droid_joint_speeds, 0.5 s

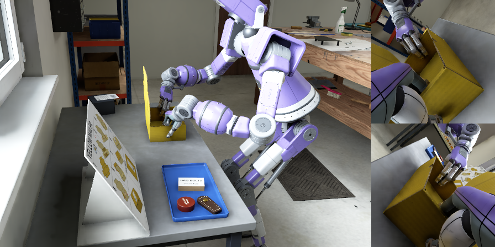R joints 43 43 -21 110 81 -59 -72, 473 -136 35, 38 20 -90, 2 97 22, 7, tips 13 38 122, 23 59 124, 6 60 124, -10 44 56. L joints 52 41 -32 110 74 -60 -63, 480 98 36, 35 -14 -93, 0 99 -15, 6, tips 15 -37 124, 24 -57 124, 6 -58 125, -10 -44 56. Torso joints 360. Base. Camera 703 1444 655, -20 -90 -39, -98 21 2

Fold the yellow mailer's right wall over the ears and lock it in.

[0.04, 0.04, 0.03, 0.11, 0.00, -0.05, 0.13, 0.79, 0.000, -0.023, 0.001, 0.000, 0.015, 0.001, 0.000, 0.014, 0.001, 0.000, -0.001, 0.006, 0.01, 0.02, 0.02, 0.05, 0.02, -0.02, 0.05, 0.78, -0.002, 0.026, 0.001, 0.000, -0.019, 0.001, 0.000, -0.020, 0.001, 0.000, 0.002, 0.003, 0.000, 0.000, 0.000, 0.000]
